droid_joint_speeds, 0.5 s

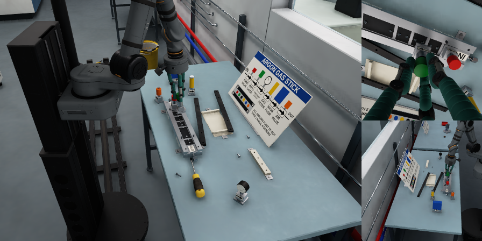R joints 9 -59 17 142 -13 20 -25, 389 159 136, 8 2 -100, -97 21 -7, 26. Torso joints 816. Base. Camera 404 -993 846, -1 81 -59, 100 1 0

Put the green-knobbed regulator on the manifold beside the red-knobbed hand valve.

[0.10, -0.34, 0.10, -0.09, -0.10, -0.01, 0.38, 1.00, -0.001, 0.000, 0.000, 0.000]
